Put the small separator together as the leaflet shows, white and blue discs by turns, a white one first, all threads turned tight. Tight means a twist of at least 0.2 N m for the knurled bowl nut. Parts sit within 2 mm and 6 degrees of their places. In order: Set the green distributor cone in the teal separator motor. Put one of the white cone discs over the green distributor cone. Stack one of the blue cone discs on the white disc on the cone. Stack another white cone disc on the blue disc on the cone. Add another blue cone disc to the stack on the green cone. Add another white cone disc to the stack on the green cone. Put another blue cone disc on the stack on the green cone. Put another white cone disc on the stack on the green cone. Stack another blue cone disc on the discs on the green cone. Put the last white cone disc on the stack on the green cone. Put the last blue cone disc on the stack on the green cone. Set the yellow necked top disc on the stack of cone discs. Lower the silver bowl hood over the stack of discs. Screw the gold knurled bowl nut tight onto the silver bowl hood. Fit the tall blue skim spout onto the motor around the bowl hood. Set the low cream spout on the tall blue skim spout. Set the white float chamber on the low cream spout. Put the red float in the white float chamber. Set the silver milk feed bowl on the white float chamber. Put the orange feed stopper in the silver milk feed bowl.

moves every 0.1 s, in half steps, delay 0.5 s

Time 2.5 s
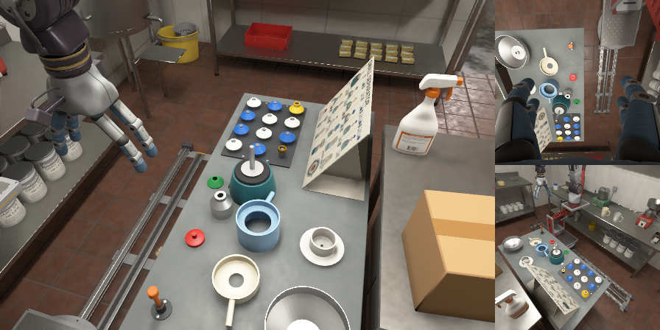C545 R439593356499600500404499529126t518426647i518574647m482574647r482426647e353497369

hold
B502500498
B509500491
B518500482
B528500473
B537501465
B546503457
B553504450
B559506444
B563509440
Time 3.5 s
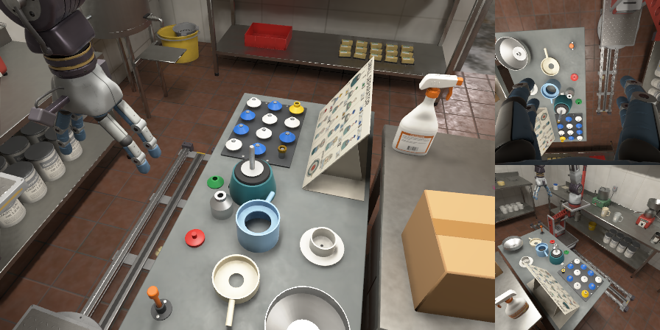C545 R442593356500600500406499533126t518426647i518574647m482574647r482426647e357497374

B567513437
B569517435
B569520434
B567523434
B563525436
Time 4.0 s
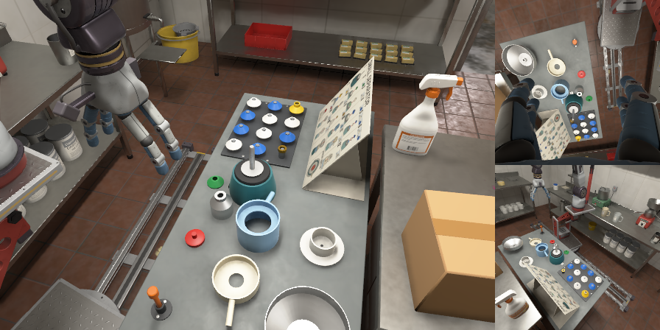C545 R452593358500600500413499550126t518426647i518574647m482574647r482426647e371497391

B559527439
B553527443
B547526448
B539525455
B531522463
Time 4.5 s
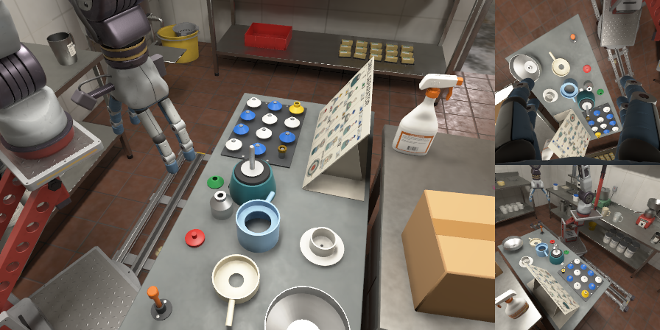C545 R458593362500600500428499569126t518426647i518574647m482574647r482426647e388497413

B524517471
B517512479
B509507488
hold
hold
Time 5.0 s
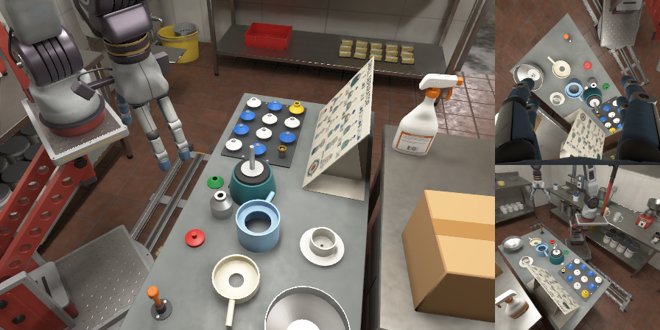C545 R458593365500600500441499581126t518426647i518574647m482574647r482426647e397497428

hold
hold
hold
hold
hold
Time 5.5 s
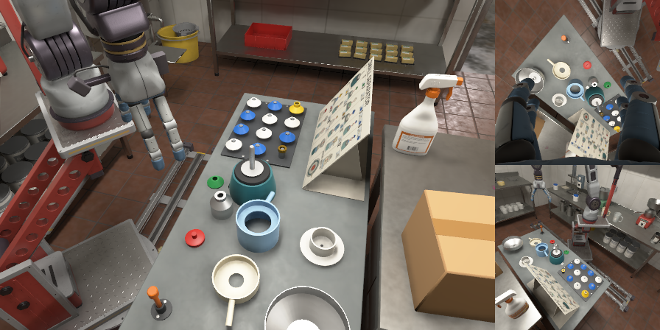C545 R457593365500600500445499583126t518426647i518574647m482574647r482426647e399497431

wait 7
R500508506500502500500t500503500i500497500m500497500r500503500
R501520514500506500500t500506500i500494500m500494500r500506500
R505540530500514500500t500509500i500491500m500491500r500509500
R507560545500522500500t500510500i500490500m500490500r500510500
R508578559500526500500t500509500i500489500m500489500r500511500
R509588567500530500500t500507500i500489500m500489500r500511500
R509594572499532498500t500506500i500489500m500489500r500511500
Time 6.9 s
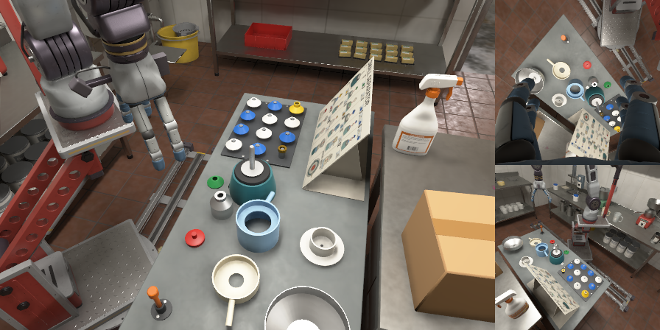C545 R457595367500600500446499584125t518429647i518570647m482570647r482430647e399497432

R509594572499532498500t500505500i500489500m500489500r500511500
R509592572502532499500t500506500i500489499m500489499r500511499
R511594571502532499500t500507500i500489494m500489494r500511494
R509594572500532500500t500508500i500489490m500489490r500511490
R509594572500532500500t500509498i500495493m500495493r500505493
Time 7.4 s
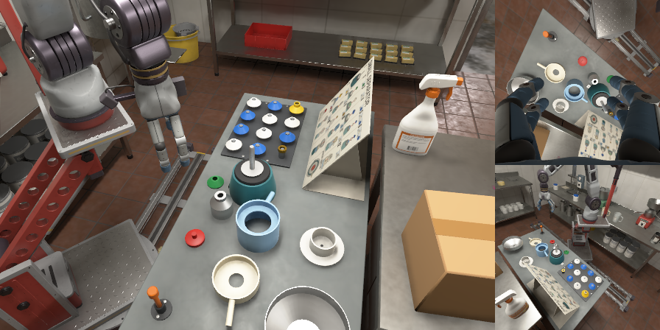C545 R459615382500600500468500595095t518443647i518554647m482554647r482446647e403498433

R511592571501532497500t500509494i500496493m500496493r500504493
R511592571501532497500t500509491i500498495m500498495r500502495
R509594572500532500500t500505493i500498496m500498496r500502496
R509594572500532500500t500504494
R511592571501532497500t500503497i500499500m500499500r500501500
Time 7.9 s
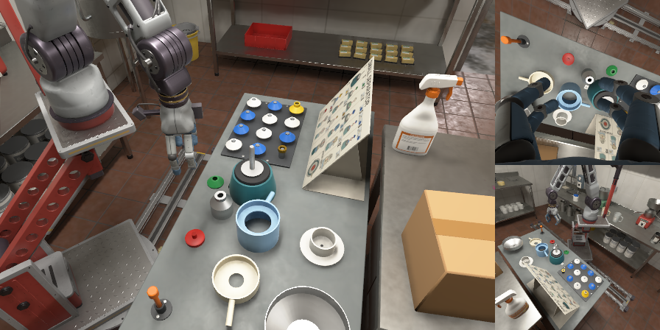C545 R462640401499600500497500600067t518454647i518537639m482537639r482463639e415502431

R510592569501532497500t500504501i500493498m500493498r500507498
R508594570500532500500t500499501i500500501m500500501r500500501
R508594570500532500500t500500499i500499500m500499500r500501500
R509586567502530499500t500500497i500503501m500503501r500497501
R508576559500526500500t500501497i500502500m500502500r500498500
